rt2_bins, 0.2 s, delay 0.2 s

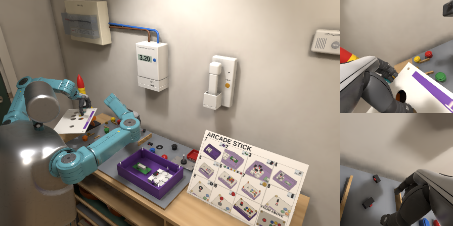R 633 -48 94, -1 0 -100, 84 -55 0, 35, tips 16 11 125, 15 80 126, 6 43 74. L 502 210 184, 3 2 -100, -88 -47 -4, 65, tips 15 -7 124, 22 -88 126, 5 -85 126. Base. Camera -236 -981 842, 71 53 -46, 60 -80 -1

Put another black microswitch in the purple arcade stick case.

0 133 136 114 127 129 110 185 128 131 128 128 126 128 128 128 128 128 128 128 128 128 128 122 129 128 128 127 128 127 128 128 128 128 128 128
